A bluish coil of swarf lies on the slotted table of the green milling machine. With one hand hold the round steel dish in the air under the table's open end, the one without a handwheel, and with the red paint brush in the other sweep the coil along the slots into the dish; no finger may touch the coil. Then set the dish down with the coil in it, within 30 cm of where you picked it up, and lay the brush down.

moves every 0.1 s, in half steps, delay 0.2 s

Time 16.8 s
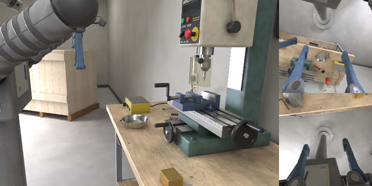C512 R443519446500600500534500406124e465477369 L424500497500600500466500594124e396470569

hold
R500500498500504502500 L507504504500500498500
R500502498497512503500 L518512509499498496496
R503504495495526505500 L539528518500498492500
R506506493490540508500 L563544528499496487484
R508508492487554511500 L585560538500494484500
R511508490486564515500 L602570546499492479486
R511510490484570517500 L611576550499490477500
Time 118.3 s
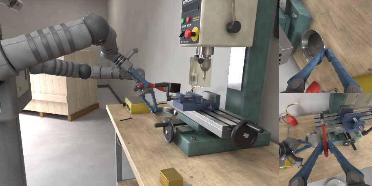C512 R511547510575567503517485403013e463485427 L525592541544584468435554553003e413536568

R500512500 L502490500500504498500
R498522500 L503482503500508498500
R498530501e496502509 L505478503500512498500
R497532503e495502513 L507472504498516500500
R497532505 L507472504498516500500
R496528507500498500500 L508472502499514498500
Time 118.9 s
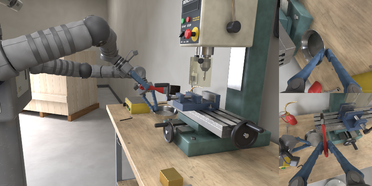C512 R511551510575567503517485403013e463486427 L525590541543584466437554556003e414534568

R498522510500496500500 L508476502500512498500
R497512514500492500500 L504484501
R494506517500488502500
R494502517500486502500
R493502519500484502500
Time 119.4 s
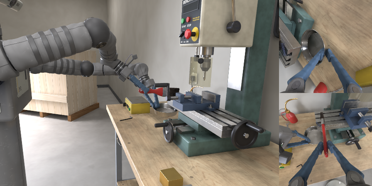C512 R510555512575566505520485403013e462488429 L527586542539584463442554561003e417531565

R493500519500484500500
R493500519500484500500
R493494519500486500500
R496488517500488500500
R496478516
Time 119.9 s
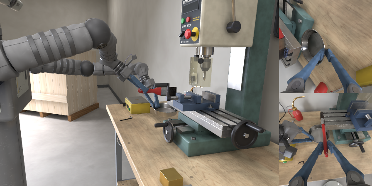C512 R509555516573567512530485406013e463488428 L527585542539584463442554561003e417531565

R497468512
R498466510
R499470506
hold
R500490502
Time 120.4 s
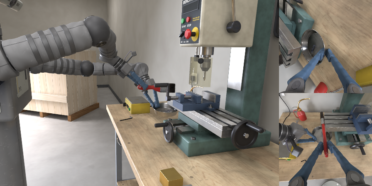C512 R508551519573567515534485407013e463487428 L527585542539584463442554561003e417531565

hold
hold
hold
hold
R497500495508498502500 L496498501498500500500
R493502488515496506500 L489498501496498499500
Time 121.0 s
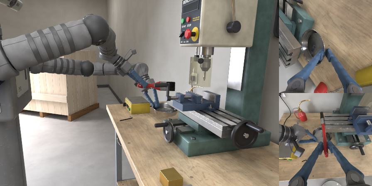C512 R508549519573567515534485407013e462485428 L527585542539584463442554561003e417531565

R483504475528492513500 L474498504492492498500
R476506465538488520500 L458498504489488495500
R469508457549486527500e561558352 L438500509485482494500
R465508452556484530500 L421502509483480494500
R464508448560482531500 L417512512484478496500e394540569
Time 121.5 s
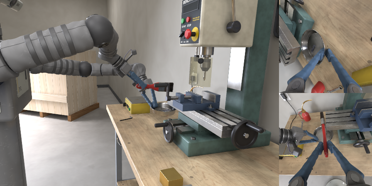C512 R505550516567568529538501408013e467487418 L522585542542582462440557557003e413532569

R464510446562482532500 L418522515486478497500
R469522443559484529500 L428536515490480498500
R479540443553486526500 L442548517494484499500
R492566442542488521500 L460554513496490499500
R504590441535490517500 L475554508498494500500
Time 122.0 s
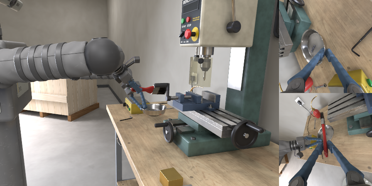C512 R499552505547562562543545422013e476506385 L507589545550578462434563542003e393539582

R513610439527492515500 L488546505
R517622438524494512500 L496538501
R518624443520494509500 L498526500
R516624452517496508500 L500516500
R511614466513496505500
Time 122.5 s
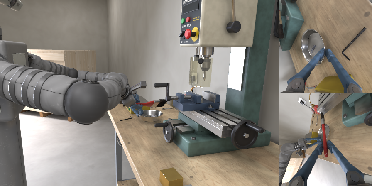C512 R500571494536551578541566437013e471530361 L503599547551578463433563539003e387544584

R506606477
R503588488e473570493 L500504500
R501570494e477560501
R500548498e483546504
R500530500e487532503
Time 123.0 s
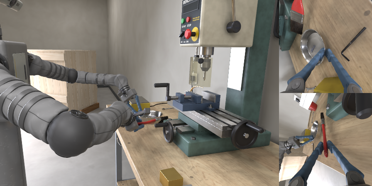C512 R502593488533546582541572443013e464546354 L503600547551578463433563539003e387545584

hold
hold
hold
hold
R500500500 L500498500
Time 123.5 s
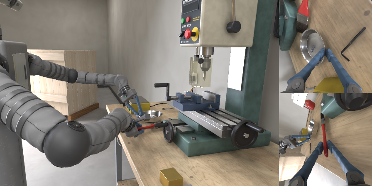C512 R502598488533547582541571443013e461553354 L503600547551578463433563539003e387545584

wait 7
R500500500500500502523 L500500500500500500514
hold
hold
R500500500500500500500
hold
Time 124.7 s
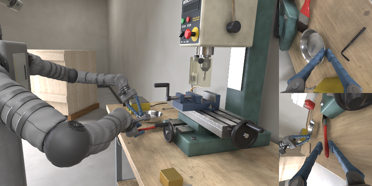C512 R502598488533547582540572443034e461553354 L503600547551578463433562539003e387545583

hold
R499498498 L498498501
R493490486 L493486504
R488476472 L487468511
R480454450 L475436518
R475432436 L467410527
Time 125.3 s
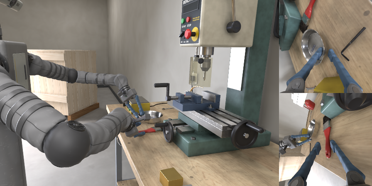C512 R502598487533547582540572443036e461553354 L503600547551578463433563539020e387545584

R473412434 L462390528
R475402442 L465386526
R482414456 L472402520
R487432470 L480424514
R494460484 L488456505
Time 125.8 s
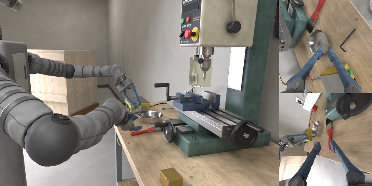C512 R497584476533547582540572443036e458544342 L497583551551578464433563539020e381537589

hold
hold
hold
hold
hold
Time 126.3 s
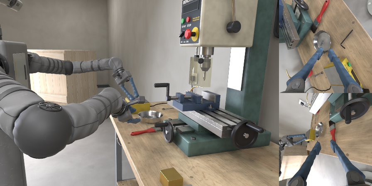C512 R496576472533547582540572443036e457538337 L494574553551578463433563539020e379532590

R500500500
hold
hold
hold
hold
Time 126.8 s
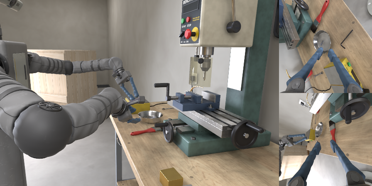C512 R496576472533547582540572443036e457538337 L494573553551578463433563539020e379532590

hold
hold
hold
hold
hold
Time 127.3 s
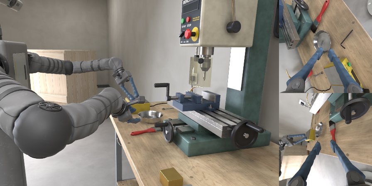C512 R496576472533547582540572443036e457538337 L494574553551578463433563539020e379532590

done
